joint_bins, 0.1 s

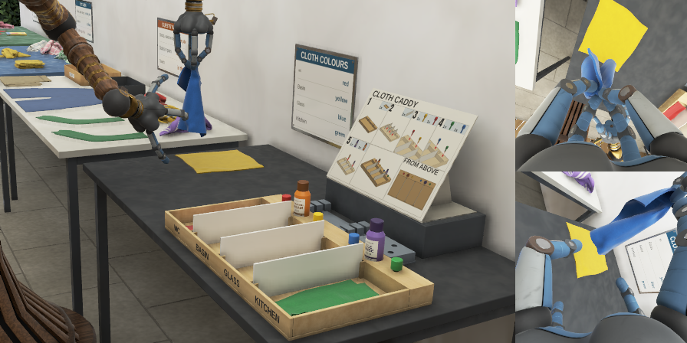R joints -69 72 144 129 23 -104 -46, 555 -67 1016, 78 53 -34, 62 -76 22, 99, tips 0 -60 179, 140 0 161, 0 59 179, -140 0 161. L joints 26 95 -96 96 94 -83 -130, 687 33 1180, 0 0 -100, 94 -33 0, 0, tips 0 6 176, 23 0 180, 0 -11 177, -20 0 179. Torso joints 501. Base. Camera -261 -2190 1521, 46 84 -29, 88 -47 3

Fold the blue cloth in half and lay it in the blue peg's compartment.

125 127 130 125 139 132 133 130 128 128 128 128 128 128 128 128 128 128 128 128 126 128 129 124 129 127 122 0 128 128 128 128 128 128 128 128 128 128 128 128 127 128 128 128
